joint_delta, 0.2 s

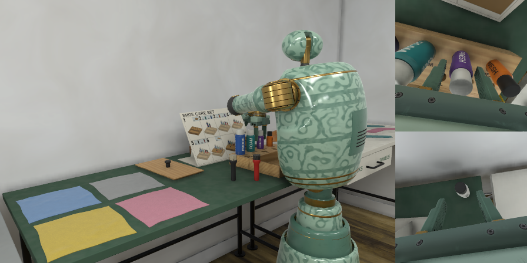R joints 90 50 -93 68 88 -57 46, 684 -408 112, 54 -3 -84, -9 -100 -2, 56. L joints 86 -21 -87 65 113 -112 115, 400 -182 116, 1 0 -100, -13 -99 0, 52. Torso joints 301. Base. Camera -481 1285 466, 66 -73 -18, -74 -67 -3

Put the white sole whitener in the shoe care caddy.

R500500500500500500500500 L511500505503514492507500
